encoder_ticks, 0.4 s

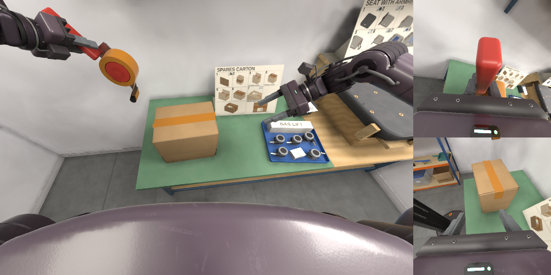R joints 101 73 -98 102 -60 45 43, 473 -212 1117, 0 77 -64, 100 0 0, 80. L joints 126 83 -101 103 -57 8 -49, 593 364 1277, 77 -30 -57, 0 -88 48, 22. Torso joints 791. Base. Head 0 57. Camera 124 -1 1489, 54 0 -84, 0 -100 0
3195,2881,930,3213,1369,2561,2537,80,3484,2988,897,3221,1400,2143,1494,22,791,0,0,2048,2047,2700

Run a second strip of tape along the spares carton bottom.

3195,2884,930,3215,1369,2561,2536,80,3485,2991,899,3224,1401,2144,1497,1,791,54,80,1901,2047,2700
